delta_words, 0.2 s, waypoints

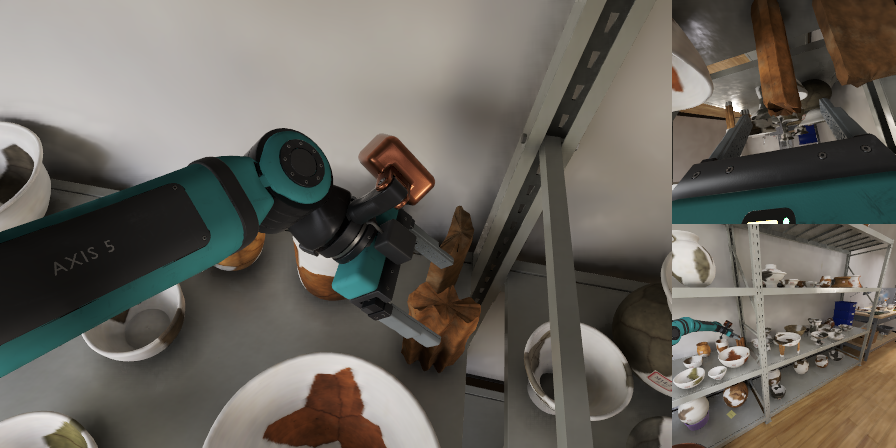R 107 464 255, 75 62 -22, 28 0 96, 95. Camera 1330, -1 79 61, 100 1 0

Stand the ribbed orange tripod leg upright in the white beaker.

R right 14 down 26 near 4 tipright 1 close 40
